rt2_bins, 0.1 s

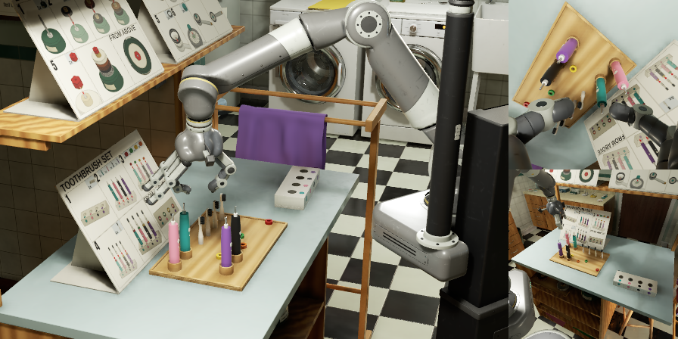R 415 488 1078, 16 -5 -99, 26 97 -1, 41, tips 0 -35 160, 30 121 160, 0 30 159, -30 121 160. Camera -1173 1296 1867, 79 -48 -38, -52 -86 0

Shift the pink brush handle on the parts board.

0 127 133 128 128 128 128 182 128 128 125 128 129 127 128 132 129 128 129 127
